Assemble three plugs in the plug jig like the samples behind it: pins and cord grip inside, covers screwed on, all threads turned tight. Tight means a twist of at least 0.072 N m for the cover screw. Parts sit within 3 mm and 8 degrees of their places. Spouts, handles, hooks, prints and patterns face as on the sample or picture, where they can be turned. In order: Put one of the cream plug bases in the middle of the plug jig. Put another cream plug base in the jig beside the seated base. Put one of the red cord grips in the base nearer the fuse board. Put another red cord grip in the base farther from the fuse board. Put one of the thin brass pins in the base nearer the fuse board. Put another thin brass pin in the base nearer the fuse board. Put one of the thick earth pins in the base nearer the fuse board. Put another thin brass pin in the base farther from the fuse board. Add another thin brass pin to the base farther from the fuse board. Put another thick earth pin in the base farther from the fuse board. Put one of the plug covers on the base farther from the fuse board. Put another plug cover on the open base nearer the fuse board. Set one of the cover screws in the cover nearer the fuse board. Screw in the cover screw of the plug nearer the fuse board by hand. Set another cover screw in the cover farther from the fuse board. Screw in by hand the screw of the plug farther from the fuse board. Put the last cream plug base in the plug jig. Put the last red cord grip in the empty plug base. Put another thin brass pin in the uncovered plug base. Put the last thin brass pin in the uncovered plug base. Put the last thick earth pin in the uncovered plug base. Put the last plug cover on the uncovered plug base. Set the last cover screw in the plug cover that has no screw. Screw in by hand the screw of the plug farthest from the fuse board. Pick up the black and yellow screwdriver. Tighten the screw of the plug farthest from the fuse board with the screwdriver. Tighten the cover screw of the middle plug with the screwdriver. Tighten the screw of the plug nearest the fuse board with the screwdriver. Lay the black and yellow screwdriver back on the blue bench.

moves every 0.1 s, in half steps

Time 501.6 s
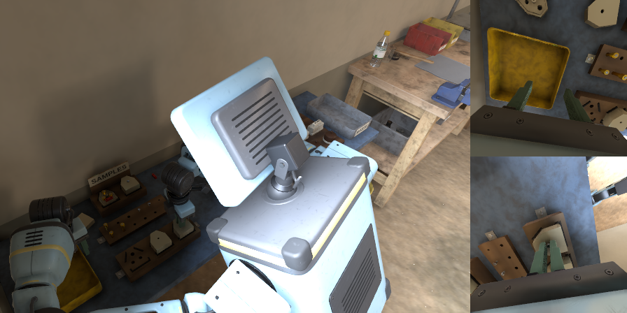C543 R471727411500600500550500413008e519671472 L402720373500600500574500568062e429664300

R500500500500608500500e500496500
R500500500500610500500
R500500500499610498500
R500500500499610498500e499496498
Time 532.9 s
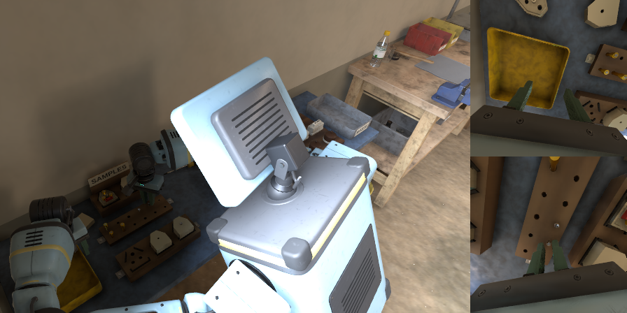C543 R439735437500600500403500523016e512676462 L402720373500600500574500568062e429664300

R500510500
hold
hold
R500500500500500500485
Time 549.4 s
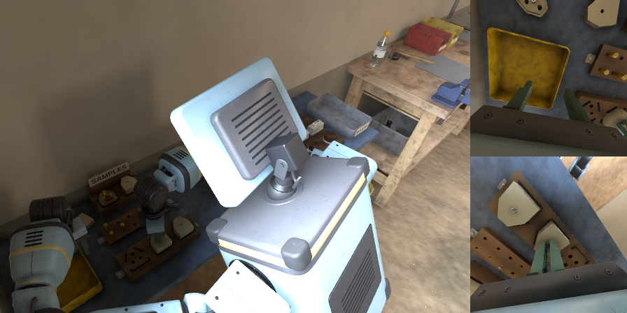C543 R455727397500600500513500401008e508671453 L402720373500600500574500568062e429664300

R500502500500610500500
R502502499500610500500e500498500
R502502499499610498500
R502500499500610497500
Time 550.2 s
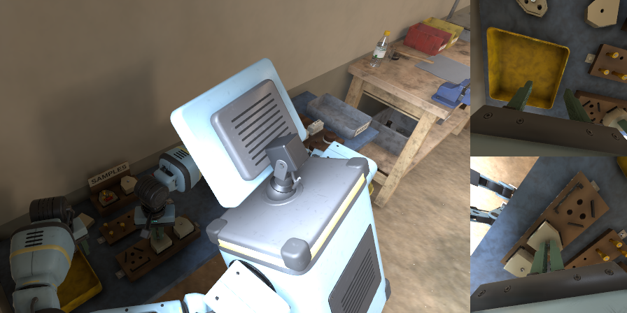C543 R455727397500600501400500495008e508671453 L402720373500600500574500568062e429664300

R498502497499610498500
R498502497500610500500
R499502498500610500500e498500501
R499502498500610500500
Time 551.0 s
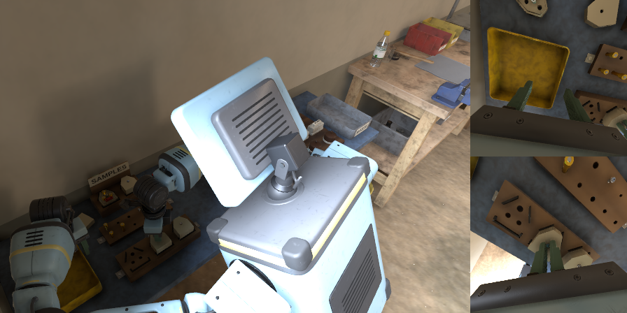C543 R456727397501600500504500600008e508670453 L402720373500600500574500568062e429664300

R497502500500610500500
R497502500500610500500
R497502500500612500500
R497502500500612500500e500494500
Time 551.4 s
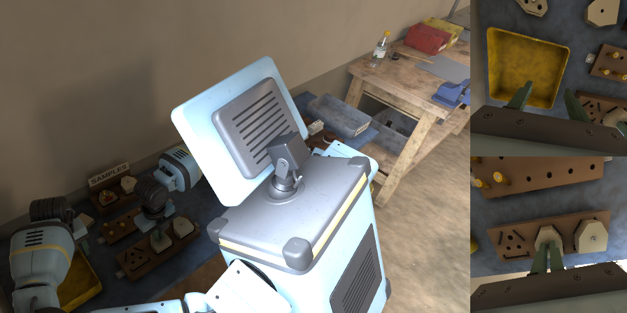C543 R456727396500600500576500565008e508669453 L402720373500600500574500568062e429664300

R498502501500610500500
R498502501500610500500
R498502501500610500500e500494500
R498502501502604499510
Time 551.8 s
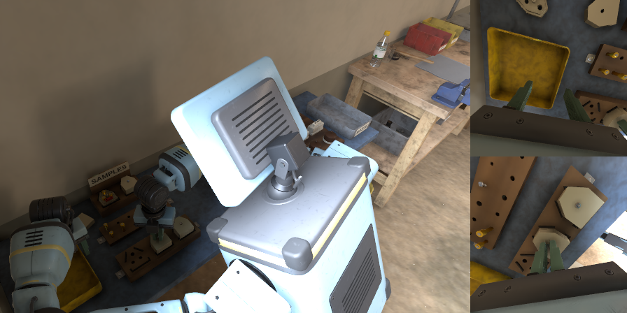C543 R455727396500600500599500488008e508668453 L402720373500600500574500568062e429664300

R498502501502566499508
hold
hold
R500498500500492500500
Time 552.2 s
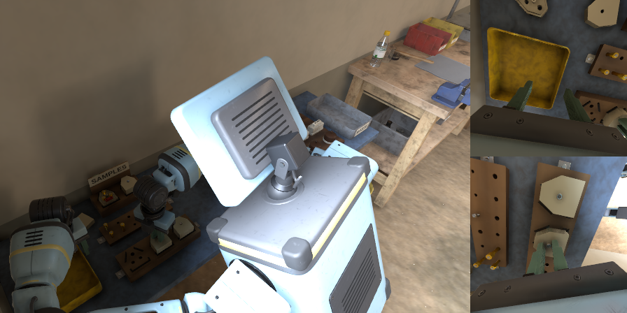C543 R455727397500600500592500460016e508668453 L402720373500600500574500568062e429664300

R500498500500454500500
R500500500498412501500
R500502500498394501500e500504503
R501500502500390500500
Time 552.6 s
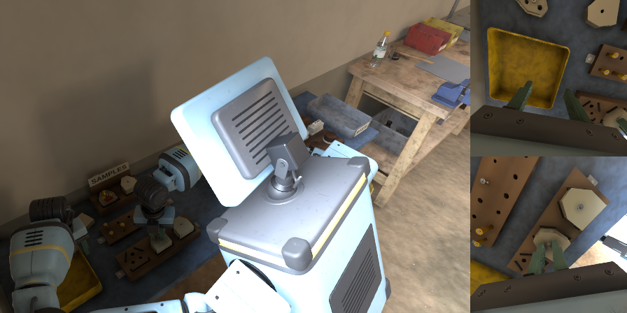C543 R455727397500600500600500502016e508669453 L402720373500600500574500568062e429664300

R502498499501390502500
R499498498500390503500e500500500
R500502500500390500500
R500500503500388500500
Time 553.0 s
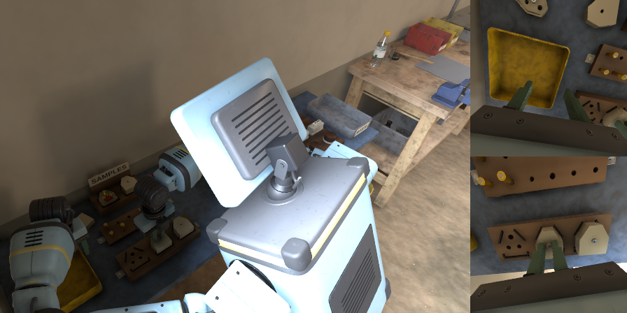C543 R455727397500600500558500581016e508669453 L402720373500600500574500568062e429664300

R500500500500388500500e500502500
R500500500500390500500
R500500500500390500500e500500500
R500500500500390500500
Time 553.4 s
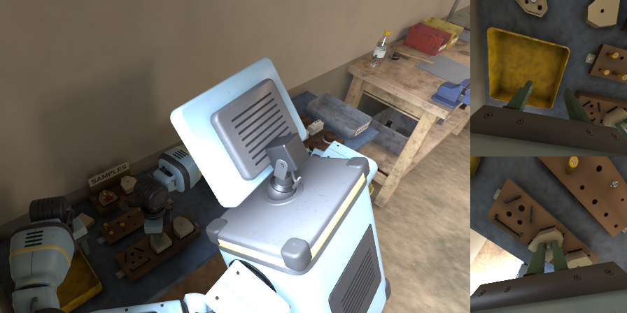C543 R455727397500600500489500599016e508670453 L402720373500600500574500568062e429664300

R500500500500390503500e500500500
R500500500500390503500
R500500500500390500500
R500502500500388500500e499502498
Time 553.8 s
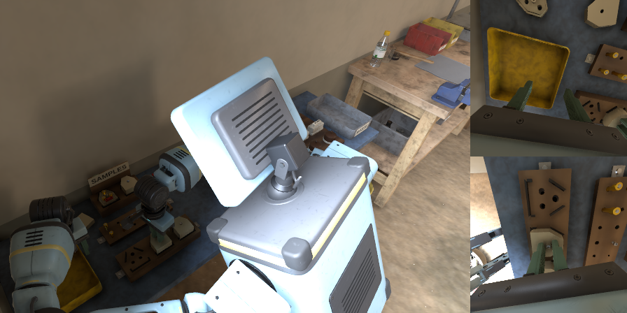C543 R455727397500600500420500560016e508671453 L402720373500600500574500568062e429664300

R499500498500388500500
R500500500500390500500
R500500500498390501500e501500502
R501500502500390503500
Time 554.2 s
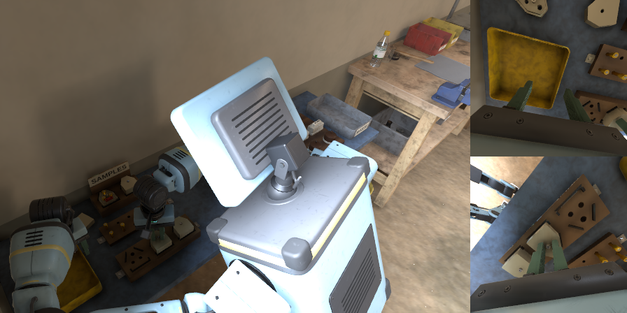C543 R455727396500600500402500481016e508671453 L402720373500600500574500568062e429664300

R500500500501390502500
R500502500500390500500e499500498
R500500500500390500500
R500498500501388502500
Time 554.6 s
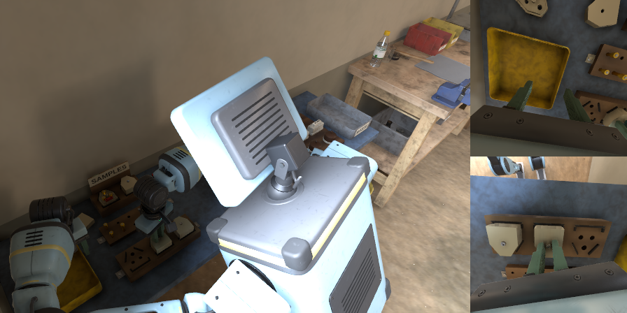C543 R455727397500600500456500410016e508671453 L402720373500600500574500568062e429664300

R500500500498388501500
R500500500498390501500e501498502
R500500500500390500500
R500500500501396502500
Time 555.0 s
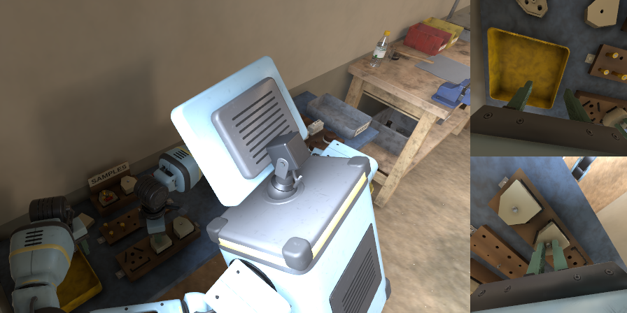C543 R455727397500600500537500407016e508671453 L402720373500600500574500568062e429663300

R500502500500436500500
R500500500500478500500
R500500500
R500500500500500500485
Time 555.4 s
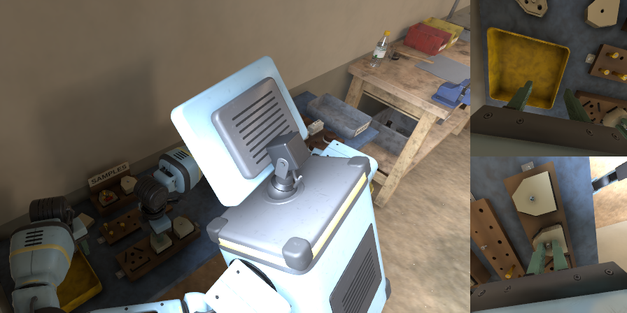C543 R455727397500600500562500422016e508672453 L402720373500600500574500568062e429664300

hold
hold
hold
hold
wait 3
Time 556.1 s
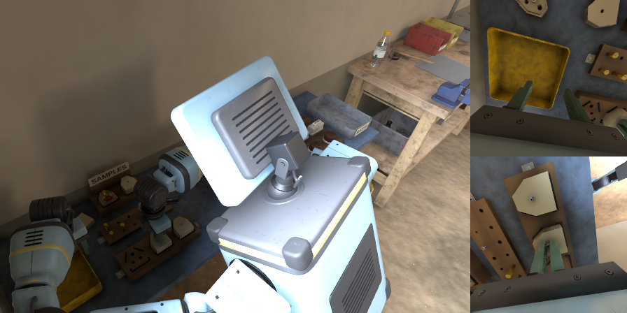C543 R455727397500600500562500422008e508672453 L402720373500600500574500568062e429664300

R500500500500546500500e498494501
R500500500500592500500
R500500500500608500500
R500500500500610500500e500498500
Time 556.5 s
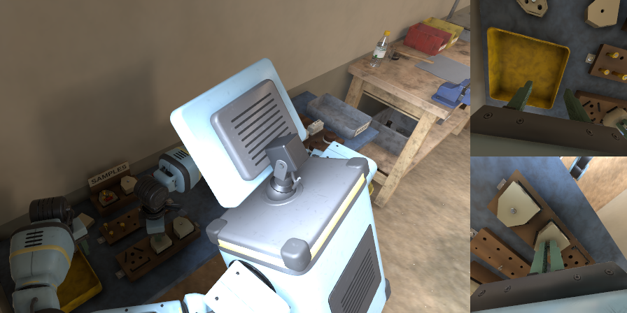C543 R455727397500600500513500401008e508671453 L402720373500600500574500568062e429664300

R500500500500612500500
R500500500499610498500
R500500500499610498500e499496498
R500500500502610499500
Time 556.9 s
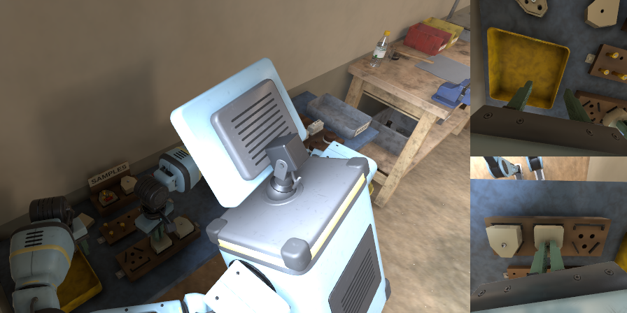C543 R455727397500600500436500423008e508671453 L402720373500600500574500568062e429664300

R499500498502610499500
R499500498500612500500e500498500
R499500498500612500500
R499500498500610500500
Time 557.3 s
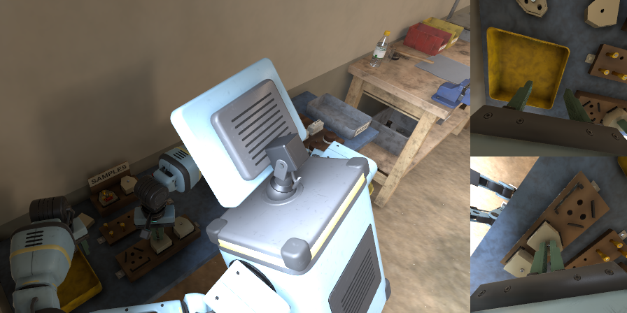C543 R455727397500600501400500496008e508671453 L402720373500600500574500568062e429665300

R499500498500610500500e503496500
R499500498498610501500
R499500498498610501500
R500502500499612498500e501498502
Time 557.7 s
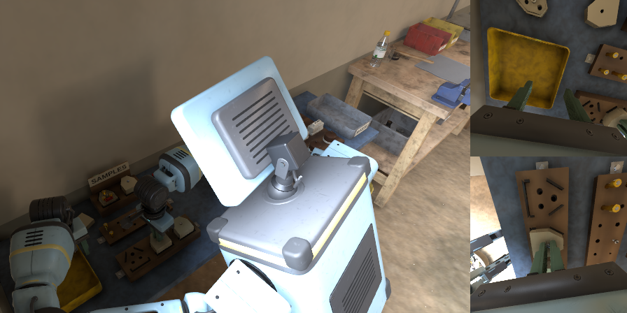C543 R455727397500600501422500563008e508670453 L402720373500600500574500568062e429664300

R499502498499612498500
R499502498500610500500
R499502498500610500500e500494500
R499502498500610500500
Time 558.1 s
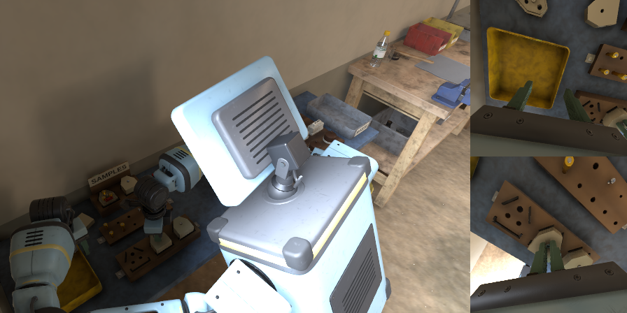C543 R455727397500600500504500600008e508669453 L402720373500600500574500568062e429664300

R499502498500610500500
R497500500500610500500
R497500500498610501500e500498503
R498502501498612501500
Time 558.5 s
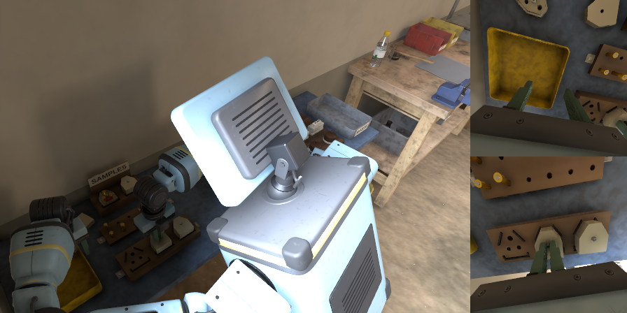C543 R455727397500600500576499565008e508669453 L402720373500600500574500568062e429664300

R498500501500612500500e501494502
R498500501500610500500
R499500498500610500500
R499502498500604500510e500496500
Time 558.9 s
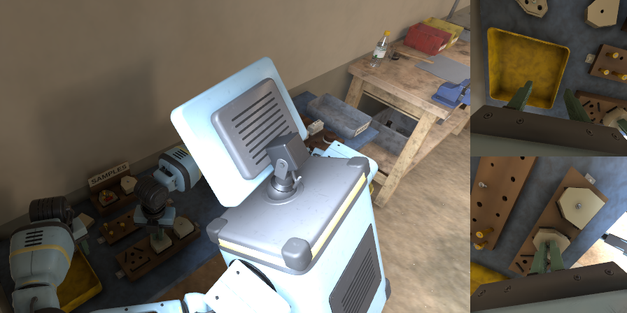C543 R455727397500600500599500488008e508669453 L402720373500600500574500568062e429664300

R500500500500564500507
R500500500500524500500
R500498500500504500500
R500500500500492500500
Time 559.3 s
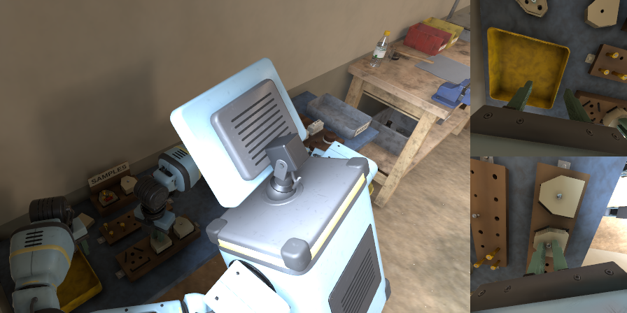C543 R455727397500600500591500459015e508668453 L402720373500600500574500568062e429664300

R500500500500454500500
R500500500500416500500e500504500
R500500500500398500500
R500500500500394500500e501502502
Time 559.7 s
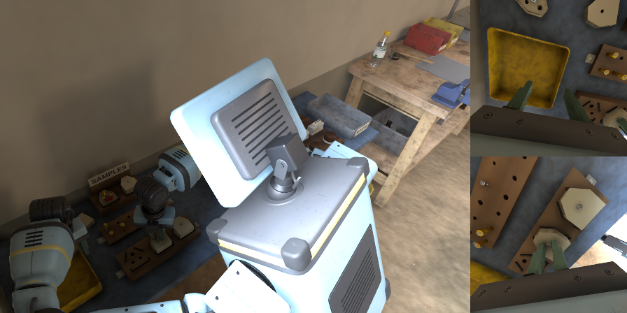C543 R455727397500600500599500510015e508669453 L402720373500600500574500568062e429664300

R500500500498394501500
R500500500498394501500e501500502
R500500500500394500500
R500502500500394500500
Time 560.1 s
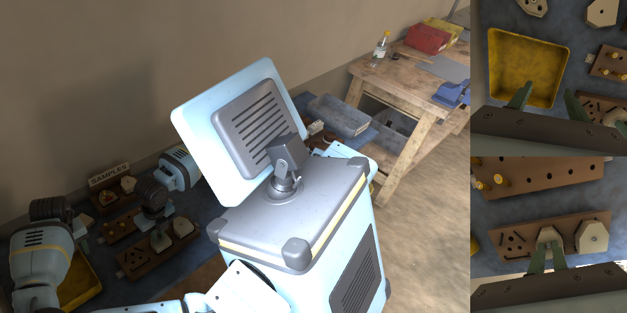C543 R455727397500600500570500572015e508669453 L402720373500600500574500568062e429664300

R500502500500394500500e500504500
R500500500501396502500
R500500500501396502500
R500500500500394500500e500500500
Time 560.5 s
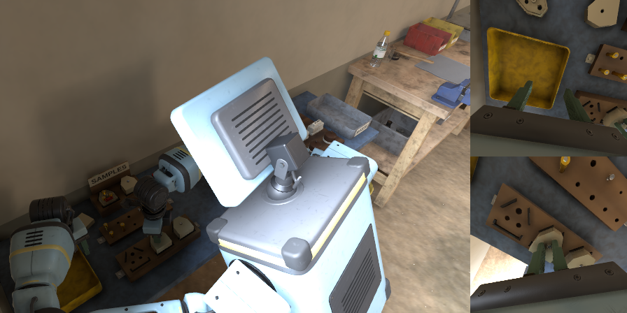C543 R455727397500600500489500599015e508670453 L402720373500600500574500568062e429664300

R500500500500394500500
R500500500500394500500
R500500500498394501500e501500502
R500500500498394501500
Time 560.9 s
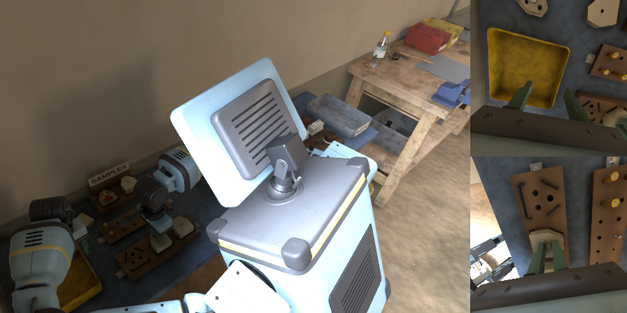C543 R455728397500600500428500569015e508670453 L402720373500600500574500568062e429664300

R500500500501394502500
R500500500500394500500
R500498500500394500500e500498500
R500500500500394500500
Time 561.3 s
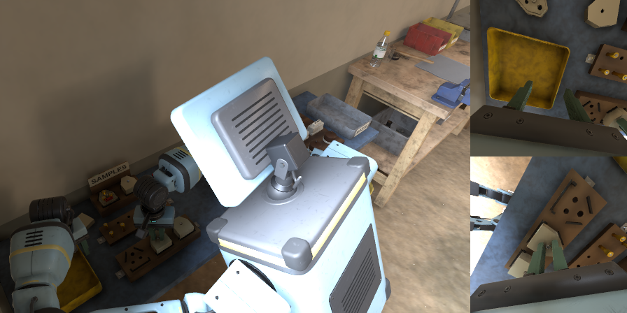C543 R455727396500600500400500497015e508671453 L402720373500600500574500568062e429664300

R500500500501394502500
R500500500498394501500e501498502
R500500500498394501500
R500500500500396500500
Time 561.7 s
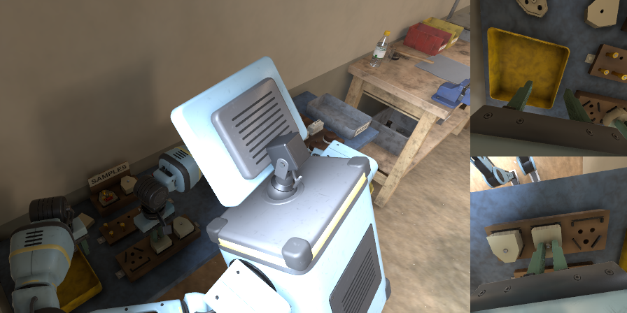C543 R455727397500600500440500420015e508671453 L402720373500600500574500568062e429664300

R500502500501394502500
R500500500500394503500e500498503
R501500502500394500500
R500500500500402500500
